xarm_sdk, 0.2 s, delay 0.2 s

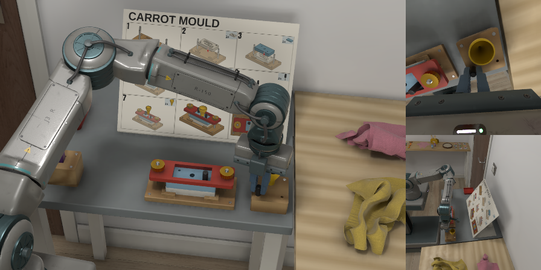R 411 -416 61, 0 -1 -100, -17 -98 1, 11. Base. Camera -459 -434 982, 73 12 -67, 19 -98 3
arm.set_servo_cartesian([411.3, -416.3, 60.6, 179.5, 0.1, -10.0])
arm.set_gripper_position(88)
base.move(0.0, 0.0, 0.0)

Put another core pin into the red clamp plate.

arm.set_servo_cartesian([410.8, -416.3, 65.5, 179.5, 0.1, -10.0])
arm.set_gripper_position(0)
